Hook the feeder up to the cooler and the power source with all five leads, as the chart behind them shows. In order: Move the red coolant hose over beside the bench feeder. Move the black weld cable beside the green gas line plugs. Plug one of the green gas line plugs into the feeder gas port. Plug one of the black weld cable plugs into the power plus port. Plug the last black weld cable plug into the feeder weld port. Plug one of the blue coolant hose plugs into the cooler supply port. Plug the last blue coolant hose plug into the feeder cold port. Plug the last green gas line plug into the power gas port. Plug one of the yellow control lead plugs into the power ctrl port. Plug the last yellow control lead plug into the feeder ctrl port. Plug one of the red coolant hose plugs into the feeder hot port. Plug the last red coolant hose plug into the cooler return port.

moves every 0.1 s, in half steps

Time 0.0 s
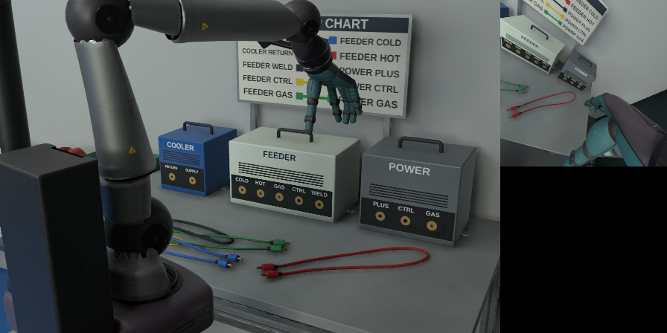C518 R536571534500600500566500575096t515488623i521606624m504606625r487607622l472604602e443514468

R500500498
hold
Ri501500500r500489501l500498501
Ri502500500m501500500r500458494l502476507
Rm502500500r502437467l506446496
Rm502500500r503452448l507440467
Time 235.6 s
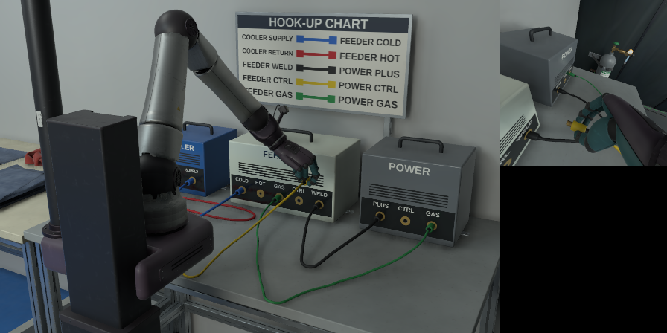C518 R539638634522593531582500442013t516531625i524559626m506560625r490543556l478542551e456530587

R632532430500520500500t502518494i498490497m499492496e571538530
R632530432500520500500t502521492i497489496m499491495e577540525
R632532432500518500500t502523492i497488496m499490495e587540517
R634536434502514502500t502520493m500491496e594544509
R634544438504508504500t502522492i498487495m500490495e604546499
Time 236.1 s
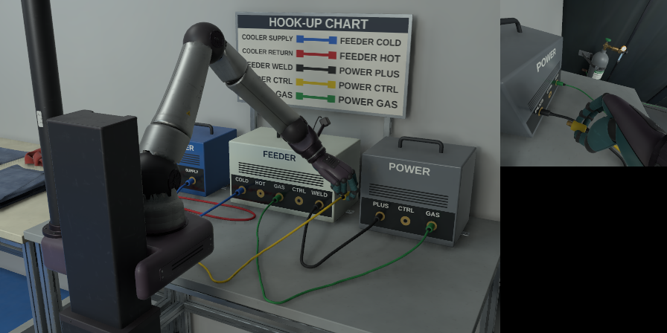C518 R565645621524593528574501433013t516532624i524559626m506560625r490543556l478542551e471537592

R634550444506500506500t502525491i498486495m500489495e614550486
R633558454510492510500e629552466
R631568464512482512500e646556437
R625576480515476516500t502525490
R618580496517472515500
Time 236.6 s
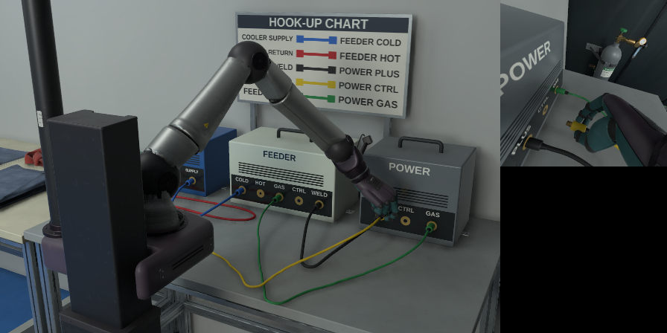C518 R590658614514592535579511440012t516532624i525558626m507560625r490543556l478542551e497547585

R597574519517474515500
R571562538514478512500
R545540545510486508500e569572458
R527520541
R515506528
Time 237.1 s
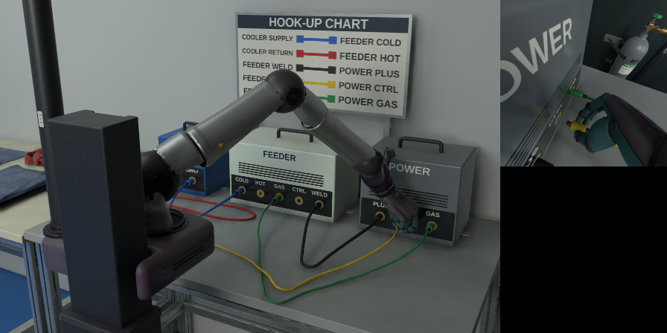C518 R603668621504590543584521450012t516532624i525559626m507560625r490543556l478542551e516562572

R506498514500498500500t501521492i497488495m499490495
Rt500517494i497490496m499492496
hold
R498498500
Rt501518494
hold
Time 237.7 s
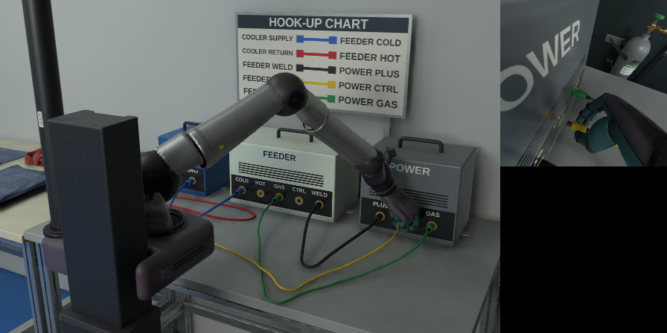C518 R603668622503590543584521450013t515532624i524559626m506560625r490543556l478542551e517564572

hold
hold
hold
hold
R496498500
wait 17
R502496504502506500500
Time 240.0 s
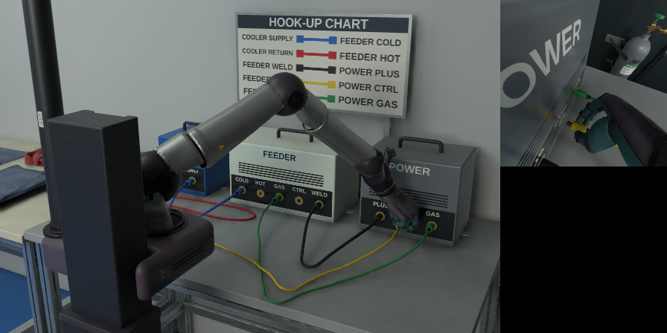C518 R603668622503590543584521450013t515532624i524559626m506560625r490543556l478542551e517564572

R508496510504510498500
R510496514
R508496514
R504498512
R504498510
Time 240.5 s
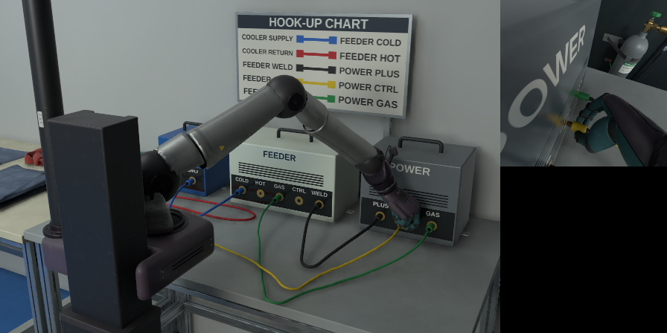C518 R605668625506589544582521447013t515532624i524559626m506560625r490543556l478542551e517566574

R502498506
Rt500518494i499491497
hold
Rt501520493i498490497m499491496
Rt502522492i498489496m499489495
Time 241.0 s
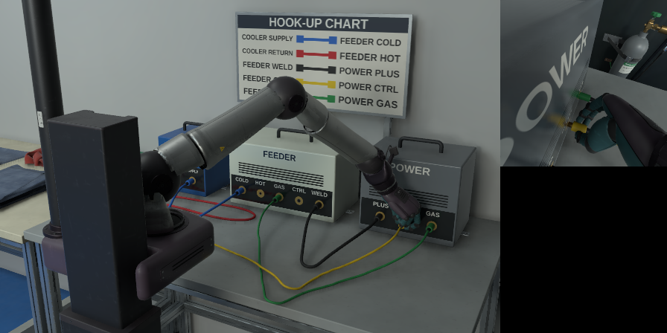C518 R605668625506589544582521447013t514532624i524558626m506560625r490543556l478542551e517566574

Rt503525490i498488495m499488494
Rt503522492i498489496m500489495
Rt503524491i497488496m500488495
hold
Rm499488494
Ri498487495
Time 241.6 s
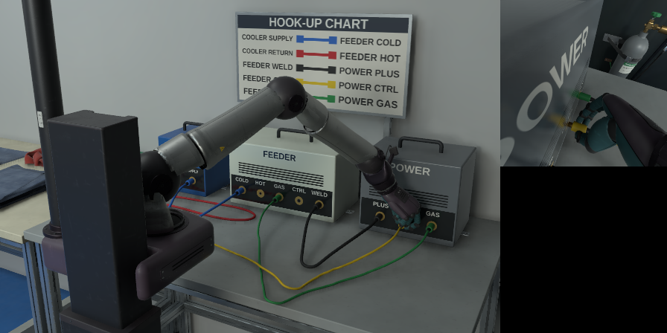C518 R605668625506589544582521447012t514532624i523558626m507560626r490543556l478542551e517566574

hold
hold
R498498504
R500498506
R502498508
R504498510
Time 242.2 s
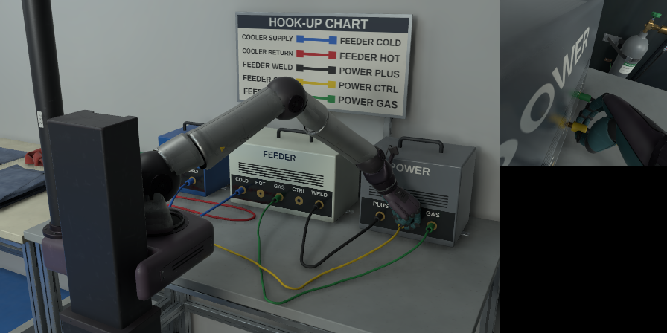C518 R606668626506590544582521447012t514532624i524558626m507560625r490543556l478542551e517567574

hold
hold
Rt505525490i498488495
hold
hold
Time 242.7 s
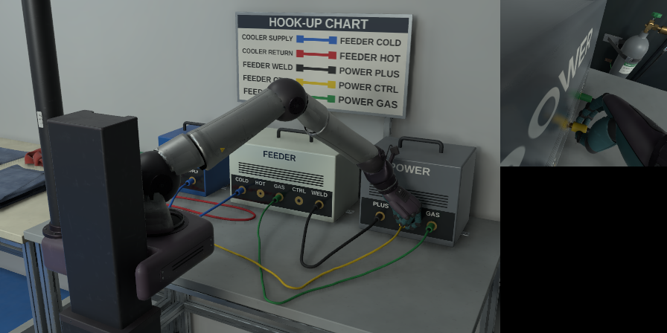C518 R606668626506590544582521447012t514532624i524558625m507560625r490543556l478542551e518568575

R494504500507500482500t502513496i499494498m499494497
R490506496511500466500t499500500i499500500m500499500
R486508494515498459500t500498500i500502500m500502500
R484508495513498462500t500496500i500504500m500504500
R486510492513498468500i500504500m500504500
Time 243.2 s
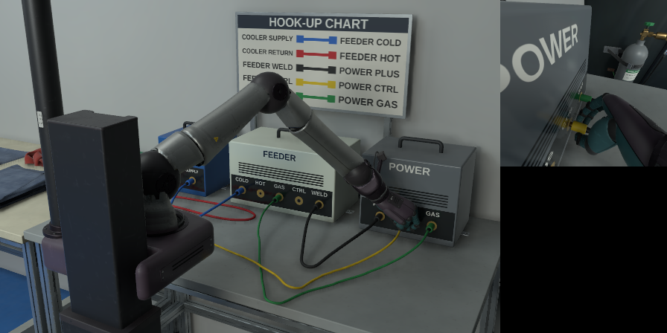C518 R605670626523584550585507448020t513528624i524562626m506564625r490543556l478542551e508566587

R488502496509498472500
R494492498507498480500t501500500
hold
hold
hold
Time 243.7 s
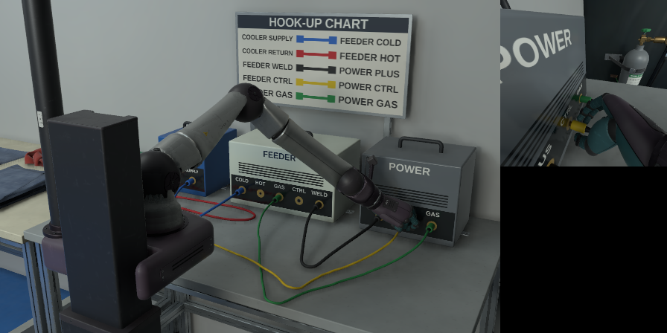C518 R605669626531579553586500449022t514528624i524564626m506565626r490543556l478542551e494575606

Ri500502500r500499502l501498502
Rr500498506l501497503
Rl500498506
Rt501501501
Rt501501500r500500502l500500503
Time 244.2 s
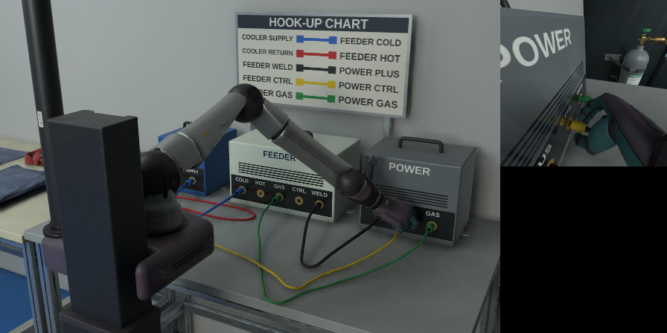C518 R605669626531579553586500449023t514528625i524566626m506565626r490541562l478539557e494576606

Rr500500502l501500502
Rr500500502
Rr500500502l500500502
Rt500504500i500494499m500494499r500500502
R498498500l500500501
Rt500504500i500494500m500495500
Ri499499500m500499500
